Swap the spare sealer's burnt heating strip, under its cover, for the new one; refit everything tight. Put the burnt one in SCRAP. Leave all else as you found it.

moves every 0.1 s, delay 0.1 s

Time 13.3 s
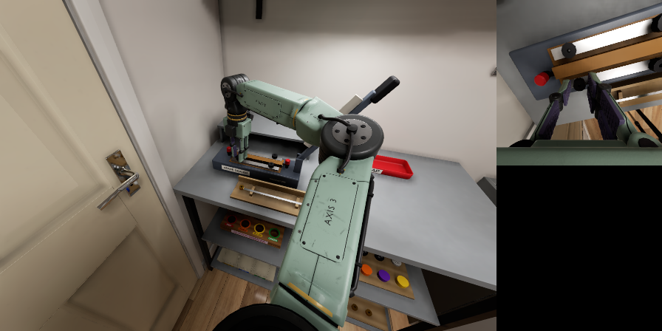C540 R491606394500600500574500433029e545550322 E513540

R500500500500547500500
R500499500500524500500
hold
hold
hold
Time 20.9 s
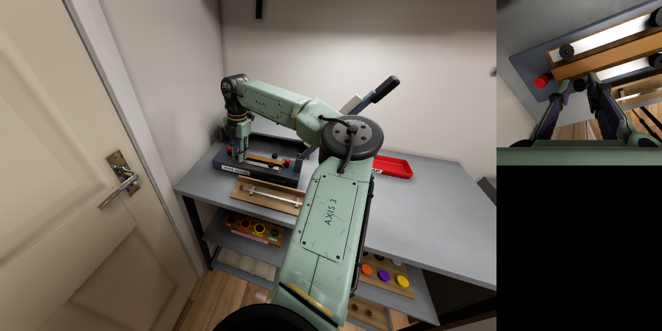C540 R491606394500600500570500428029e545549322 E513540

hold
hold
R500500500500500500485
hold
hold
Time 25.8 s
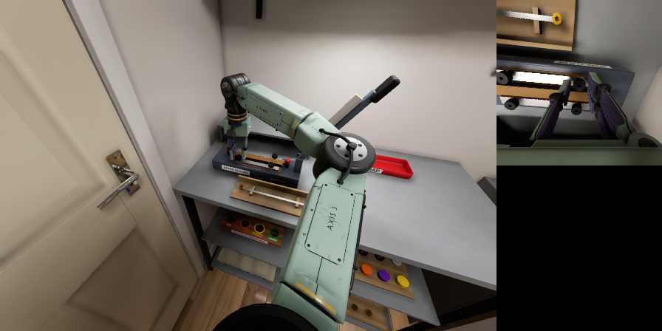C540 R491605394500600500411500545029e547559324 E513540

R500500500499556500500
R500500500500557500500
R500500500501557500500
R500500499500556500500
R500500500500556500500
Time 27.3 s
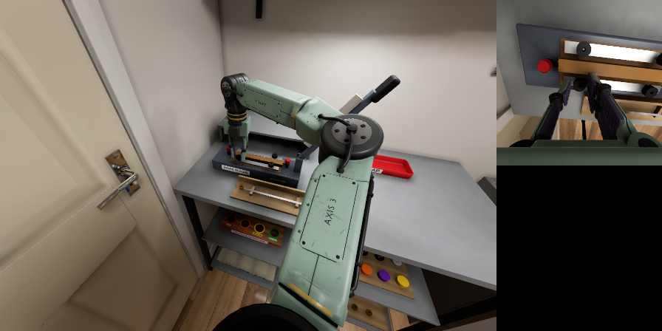C540 R491605394500600500594500465029e545549322 E513540

R500500500
hold
R500500500500499500485
R500500500
hold
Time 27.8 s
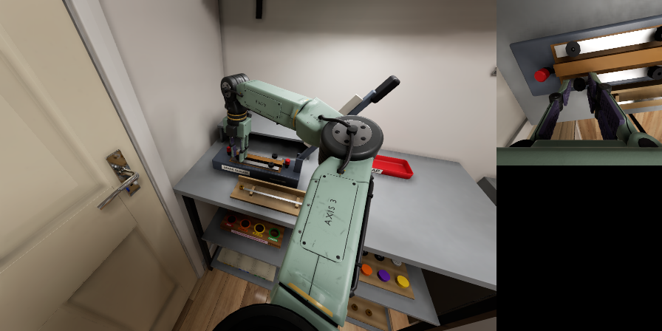C540 R491606394500600500587500451028e545550322 E513540

hold
hold
hold
R500500500500500500492
R500499500500486500500
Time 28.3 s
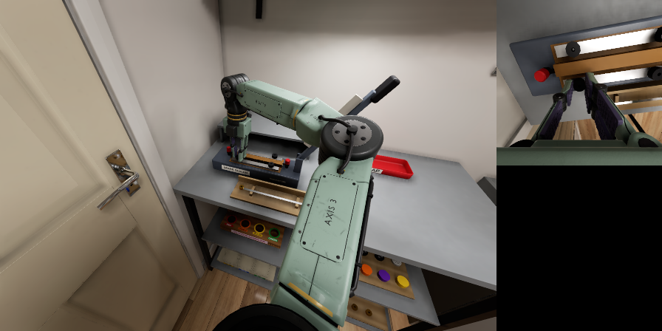C540 R491606394500600500587500451020e545550322 E513540

R499499500500463500500
R499499500500449500500
R500499500500445500504
R500499499500444500500
R500499499500444501500
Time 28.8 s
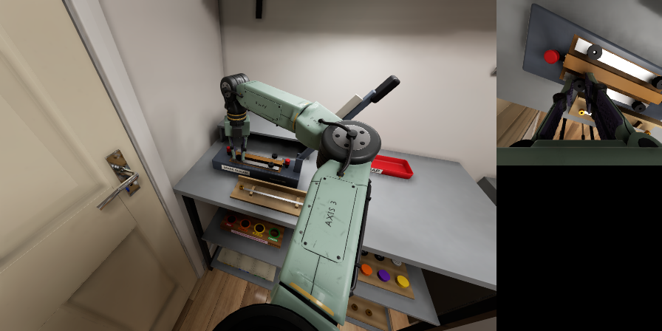C540 R491606394500600500597500525020e546554323 E513540

R500498500500444501500
R500498500500444500500
R500498500500443500500
R500498500500444500500
R500498500500444500500
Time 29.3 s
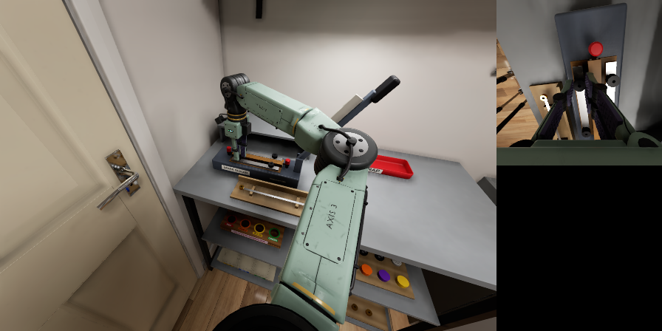C540 R491606394500600500527500596020e546559324 E513540

R500498500500444501500
R500498500500443501500
R500497500500444500500
R500497500500444500500
R500497500500443500500
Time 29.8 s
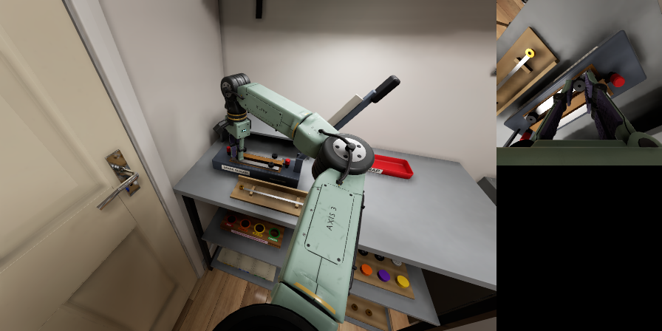C540 R491606394500600500431500573020e547562325 E513540

R500497500500443500500
R500497500500443500500e500498499
R500497500500445500500e500491497
R500497500500444500500
R500499500500457500500
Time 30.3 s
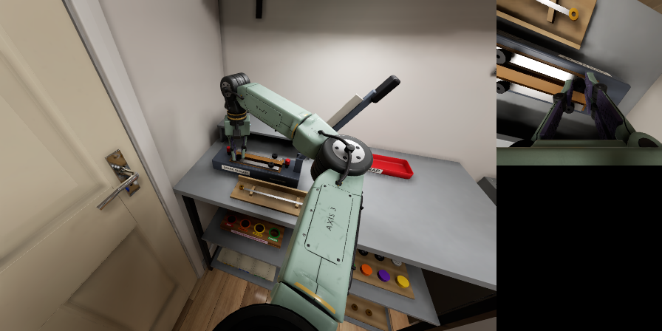C540 R491604394501600500403501478020e546561325 E513540

R500501500500480500500
hold
hold
R500499500
R500494500500503500500
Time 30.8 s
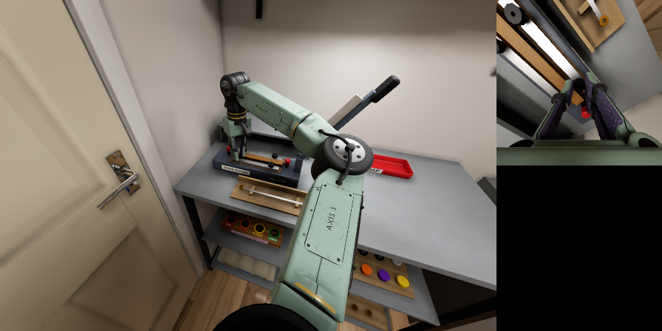C540 R491604394501600500413501451020e546561325 E513540

R498487498500508500500
R493485492500526500500
R488487486500544500500
R485492482500553500500
R484496480500554501500
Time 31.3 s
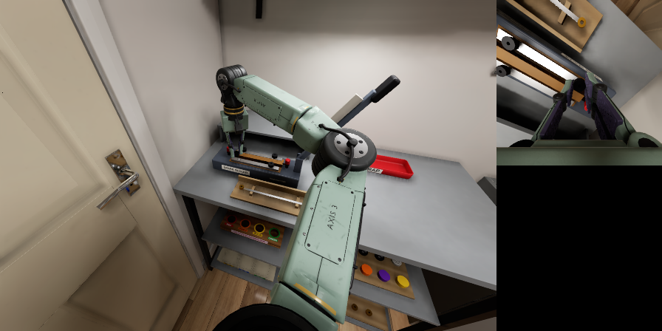C540 R487598390501600500400501496020e546556324 E513540

R483500479499555501500
R483504480499556500500
R485510482500555500500
R487516485500555501500
R492522490500556501500
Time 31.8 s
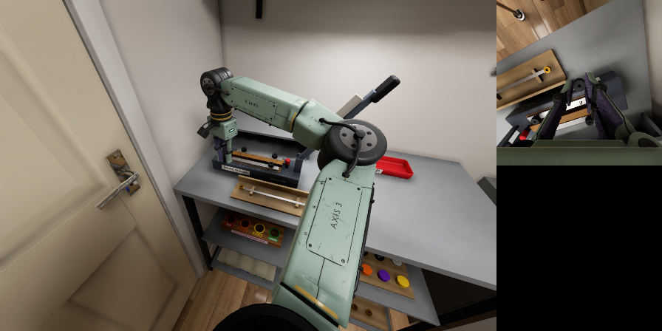C540 R479600381501600500435500576020e547552322 E513540

R496525495499555500500
R499526498500555500500e504510502
R500526499500555500500e504512503
R500526500500555501500
R500525500500552500500
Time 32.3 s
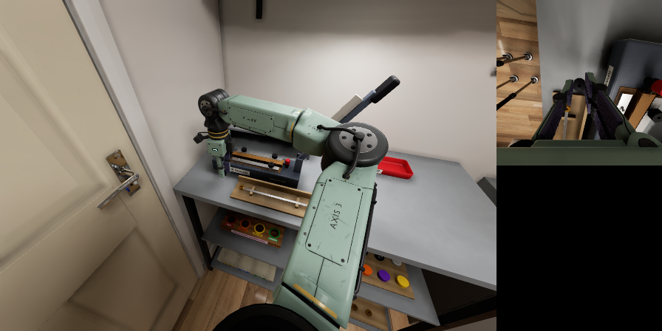C540 R477615378500600499542500591020e548554322 E513540

R500519500500531500500
R500513500500512500500
R500506500
hold
R500500500
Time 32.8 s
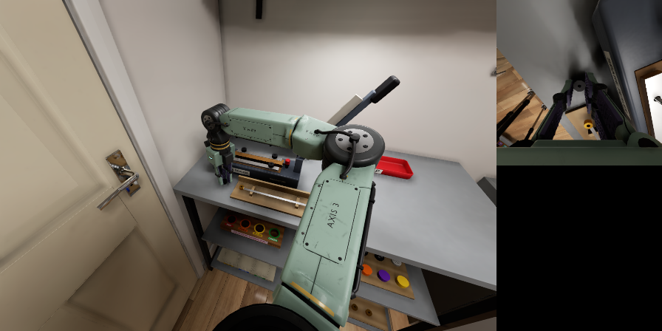C540 R477622378500600500573500568020e548555322 E513540

hold
R500500500500500500511
hold
hold
hold
R500498500
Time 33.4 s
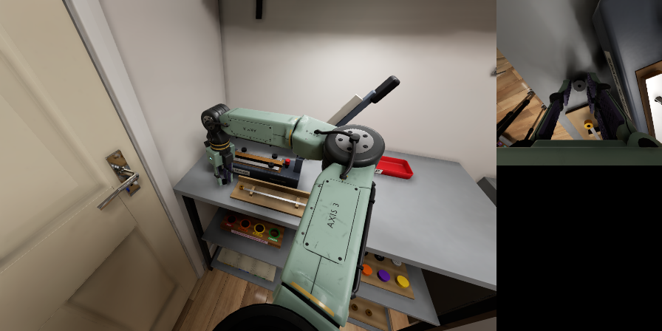C540 R477622378500600500573500568031e548555322 E513540

R500489500500501500500
R500479500500506500500e499494498
R500472500501524500500e500496498
R501470501500544500500e499494498
R502471503500553500500e497495500
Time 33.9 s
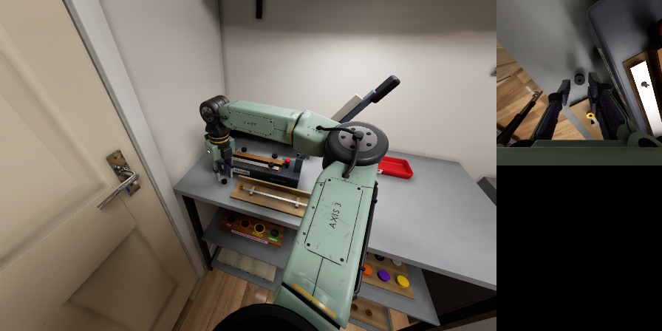C540 R477613378500600500587500549031e548552321 E513540

R503473506500554500500e495490499
R507478512500554500500e494493501
R511481518500556500500e494496502
R513489522500555500500e493497503
R515494524500554500500
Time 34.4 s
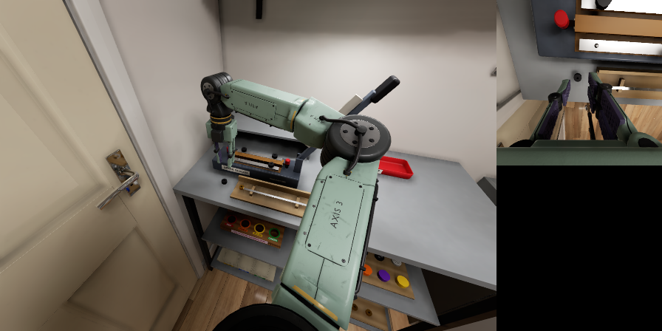C540 R481600384500600500587500451031e545549321 E513540

R515496525500554500500
R515497525500554500500
R515497525500554500500
R515497524500553500500e490507509
R515497524500554499500e490509508
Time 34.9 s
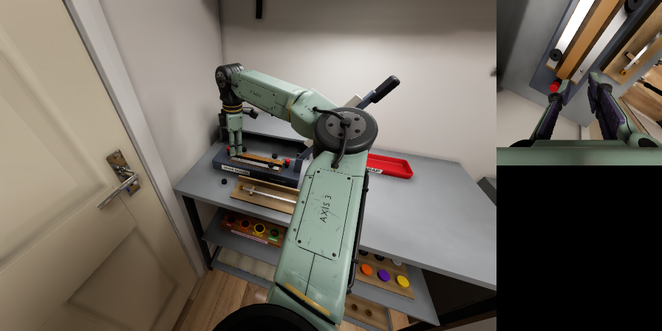C540 R489598397500600500505500400031e540548324 E513540

R514499524500552499500
R513502521501544499500
R510506516501532500500
R506506509501517500500
hold
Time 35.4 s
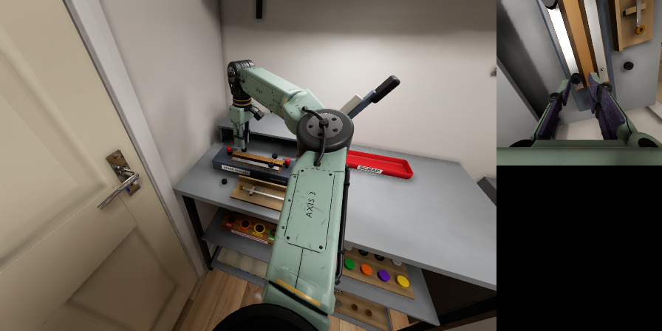C540 R496599408500600500434500425031e534550327 E513540

R500500500500501500500
hold
hold
R500503499500503500500
R500505499500506500500
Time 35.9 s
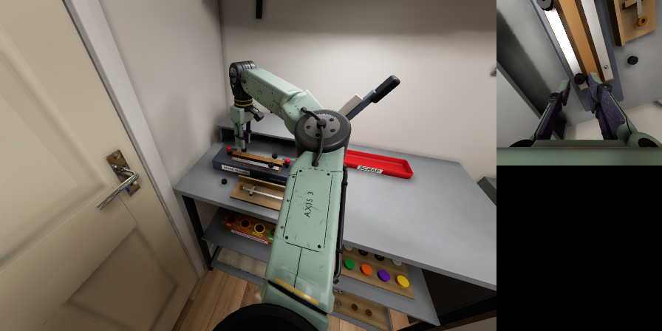C540 R496600408500600500432500427031e535550327 E513540

R500509500500505500500
R500511500
R500512500
R501511500
R500506500
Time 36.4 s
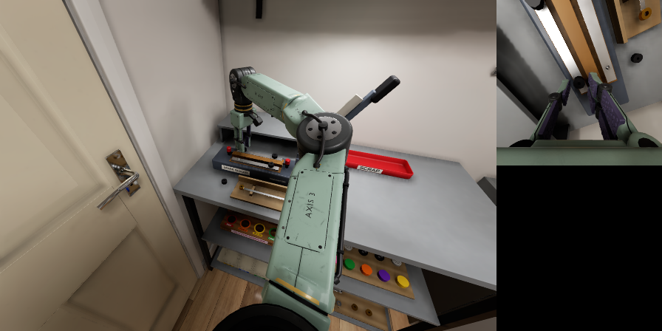C540 R496604408500600500428500431031e536551327 E513540

hold
hold
R500500500
R500500500500500500469
hold
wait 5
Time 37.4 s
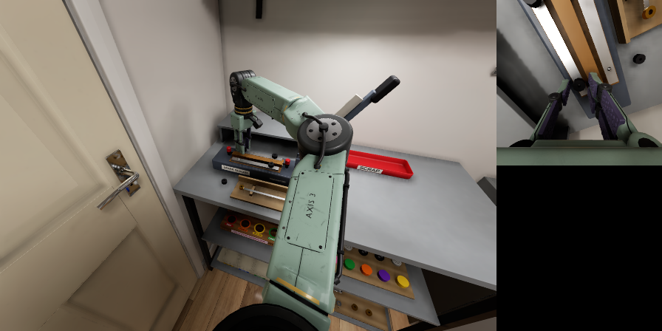C540 R496606408500600500428500431031e536552327 E513540

hold
hold
hold
hold
hold
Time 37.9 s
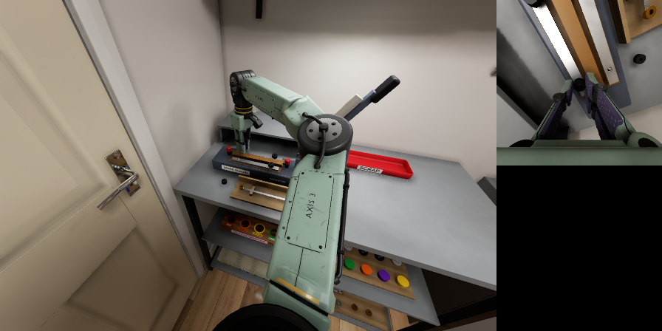C540 R496606408500600500428500431020e536552327 E513540

R500500500500497500500
R500500500500477500500
R500500500500456500500
R499500500500445500500
R499500500501443500500
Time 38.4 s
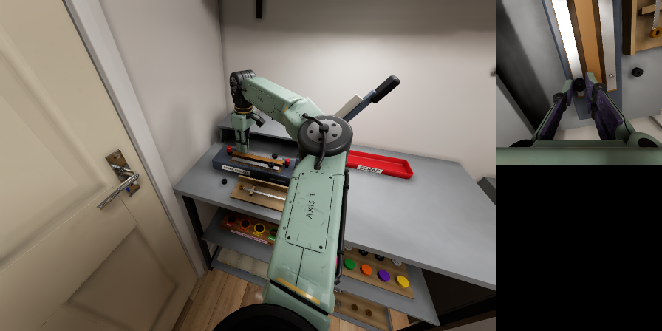C540 R496606408500600500462500407020e536553328 E513540

R499500500501443500500
R499500500501443500500
R499500500500443500500
R499500500500442500500
R500500500500443500500
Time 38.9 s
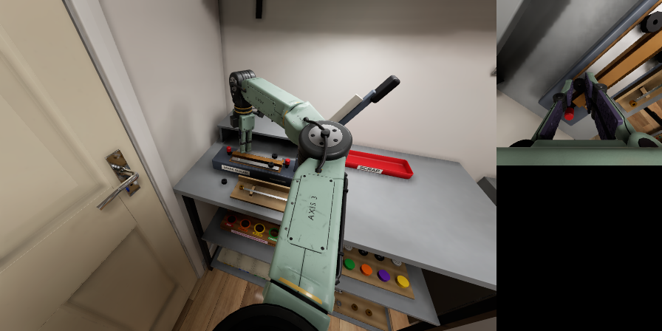C540 R496606408500600500561500421020e537556328 E513540

R500500500500443500500
R500500499500444500500
R500500499500443501500
R500500499500443501500
R500500499500443501500
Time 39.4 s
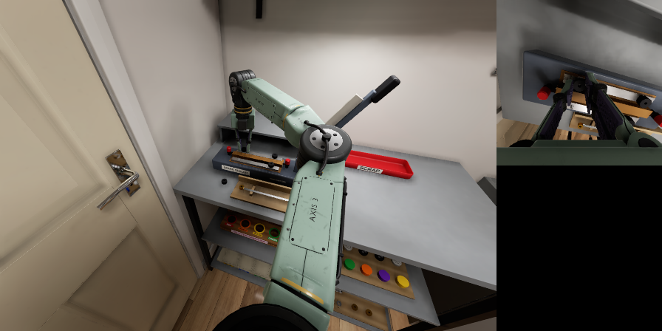C540 R496606408500600500600500503020e538558329 E513540

R500500499500444501500
R500500499500443500500
R500500500500444500500
R500500500500444500500
R500500500500445500500
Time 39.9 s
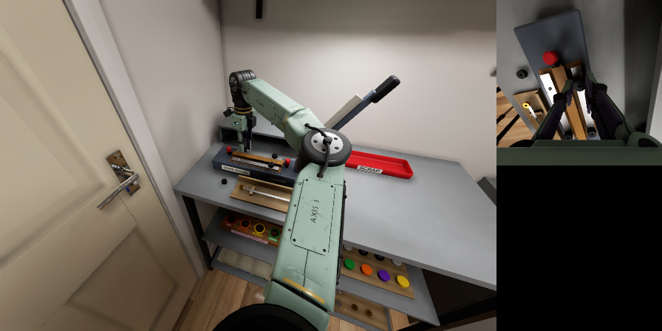C540 R496606408500600500546500589020e538560329 E513540

R500500500500443500500
R500500500500444500500
R501500500500443500500
R500500500500442500500
R500500500500444500500
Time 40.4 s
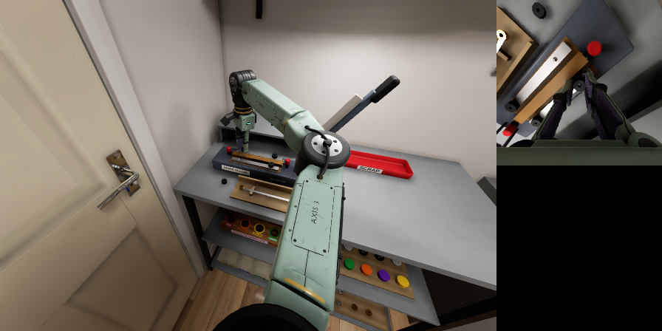C540 R496606408500600500447500585020e538562330 E513540

R500500500500444500500
R500500500500443500500
R500500500500444500500
R500500500500447500500
R500500500500467500500
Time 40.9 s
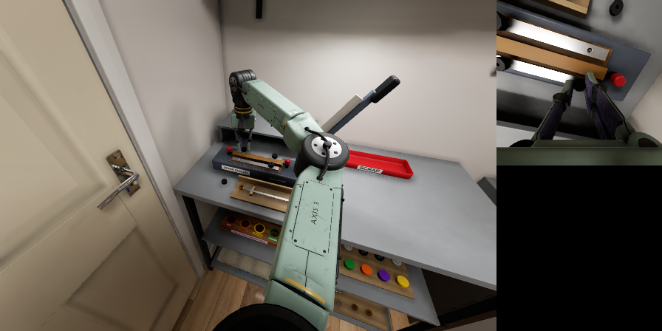C540 R496606408500600500401500487020e538563330 E513540

R500500500500488500500
hold
hold
R500500500500500500510
R500500500500500500509
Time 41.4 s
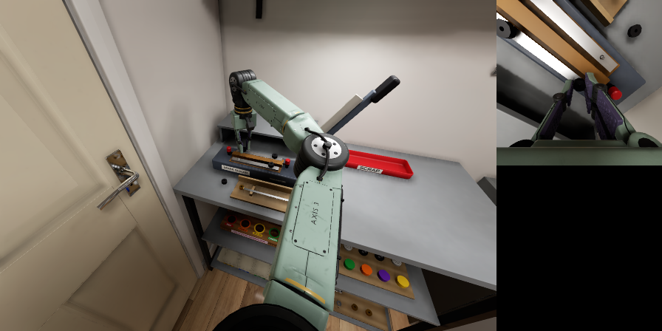C540 R496606408500600500405500468020e538564330 E513540

hold
hold
R500500500500505500500
R500500500500525500500
R500500500500547500500
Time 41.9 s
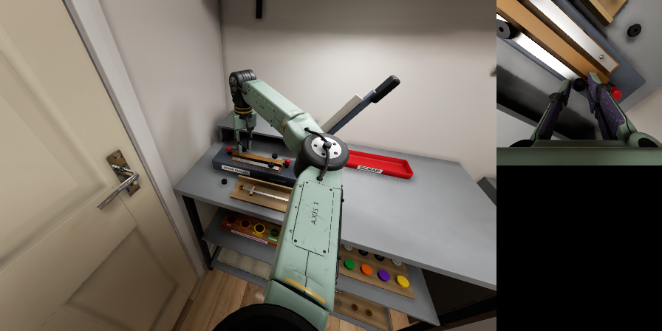C540 R496606408500600500403500475029e538563330 E513540

R500500500500557500500
R500500500500561500500
R500500500500561500500
R500500500500560500500
R500500499500560500500
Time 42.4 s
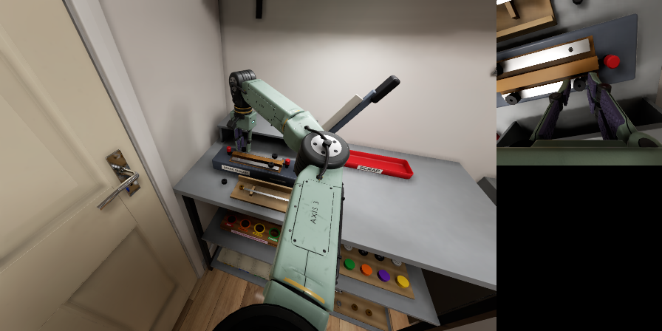C540 R496606408500600500431500572029e538562330 E513540

R500500499500561500500
R500500500500561500500
R499499501500561500500e499500500
R499500500500560500500
R500500500500560500500
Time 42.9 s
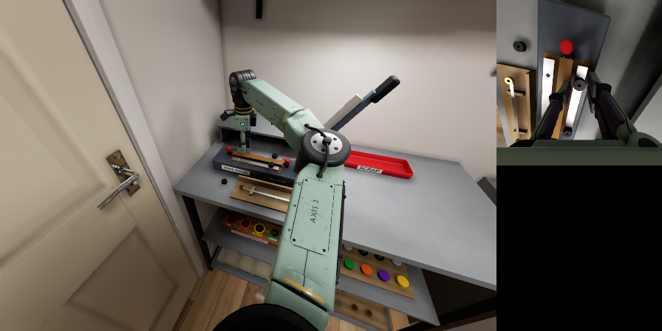C540 R496606408500600500535500594029e538561329 E513540

R500500500500561500500
R500500500500560500500
R500500500500561500500
R500500500500560500500
R500500500500561500500
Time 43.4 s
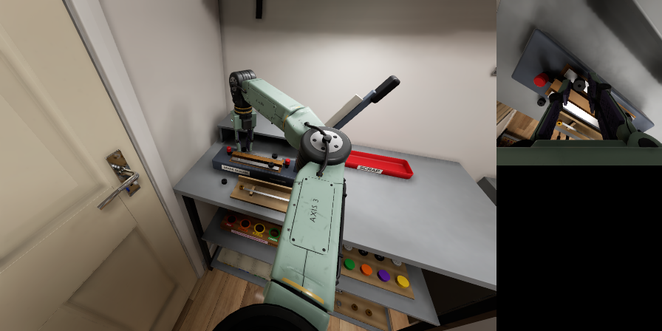C540 R496606408500600500599500510029e538559329 E513540

R500500501500561500500
R500500501500559500500
R500500500500561500500
R500500500500560500500
R500500500500558500500
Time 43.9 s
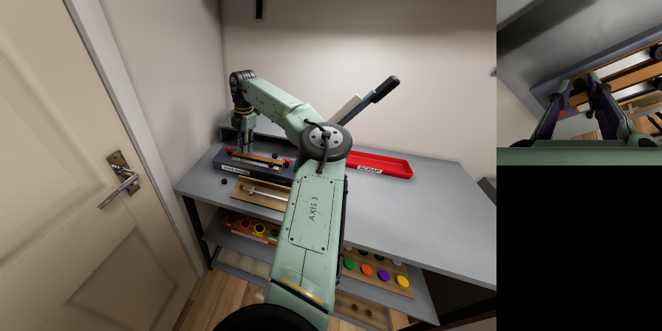C540 R496606408500600500553500415029e537556328 E513540

R500500500500536500500
R500500500500513500500
R500500500500502500500
hold
hold
